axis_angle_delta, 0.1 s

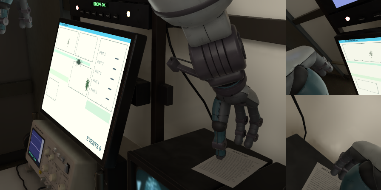R 569 -732 292, 0 0 -100, 81 -58 0, 64, tips 22 16 153, 30 100 155, 6 101 154. L 820 -96 508, 0 0 -100, -100 0 0, 119, tips 21 13 152, 30 -130 154, 6 -130 154. Camera -130 -659 628, 93 17 -31, 18 -98 0

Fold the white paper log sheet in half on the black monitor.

right position: 0.0 -0.1 -0.2; gripper: 6.5; thumb: 0.0 -0.1 0.0; index: 0.0 0.0 0.0; middle: 0.0 -0.1 0.0
left position: 0.0 -0.1 0.0
